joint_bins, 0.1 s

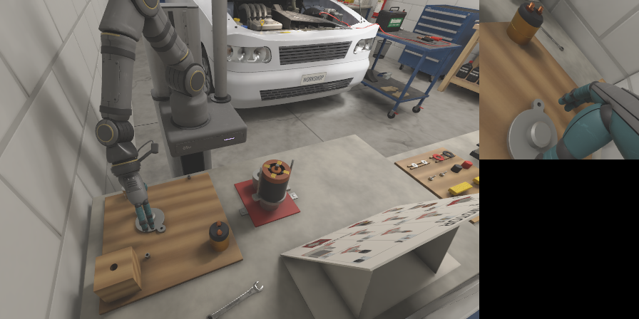R joints 57 22 14 128 79 22 -121, 396 -196 875, 0 0 -100, 100 6 0, 81, tips 13 -9 104, 18 88 104, 3 88 105. Torso joints 561. Base. Camera 799 -112 1379, -68 30 -67, 37 93 4

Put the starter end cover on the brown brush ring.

128 128 128 129 129 128 127 255 128 131 128 128 124 128 128 125 128 128 128 128 128
